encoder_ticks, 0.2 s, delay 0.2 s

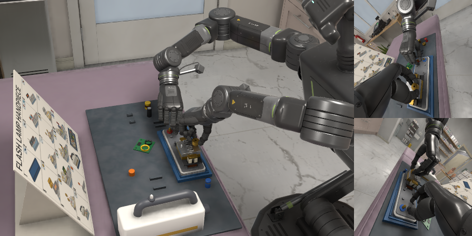R joints 101 67 -88 102 129 -51 -59, 524 -206 53, 7 26 -96, 21 94 27, 3, tips 15 34 124, 16 60 125, 7 43 74, -10 40 66, -21 39 59. L joints 138 14 -116 103 97 -33 31, 503 -87 102, 0 0 -100, -50 86 0, 16, tips 15 -31 124, 24 -60 126, 6 -63 126, -10 -41 66, -22 -39 60. Torso joints 95. Camera 922 867 950, -28 -75 -60, -94 33 3
3200,2809,1052,3213,3514,1469,1376,3,15,34,124,16,60,125,7,43,74,-10,40,66,-21,39,59,3623,2205,724,3225,3149,1671,2398,16,15,-31,124,24,-60,126,6,-63,126,-10,-41,66,-22,-39,60,95

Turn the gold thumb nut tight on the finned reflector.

3188,2808,1048,3210,3516,1475,1364,19,15,18,127,16,60,125,7,43,74,-10,41,65,-21,39,60,3551,2234,792,3181,3260,1625,2129,0,17,-51,117,22,-51,122,6,-53,121,-10,-41,63,-21,-39,57,95
